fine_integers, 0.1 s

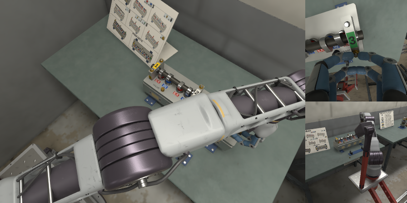R 849 -367 1060, -19 4 -98, -21 -98 0, 7, tips 20 -12 130, 18 11 132, -18 5 129, -18 -5 129. Base. Camera 558 -249 1639, 32 28 -91, 65 -76 -1
84924,-36678,105990,-30924,3217,3008,730,1973,-1186,13034,1842,1144,13151,-1842,517,12915,-1842,-456,12890,0,0,0

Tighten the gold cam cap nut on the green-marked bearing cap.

85511,-35774,105893,-28568,10916,2788,0,1865,988,11343,1842,-2245,10005,-1842,-2391,10284,-1842,2442,10192,3,-1,1
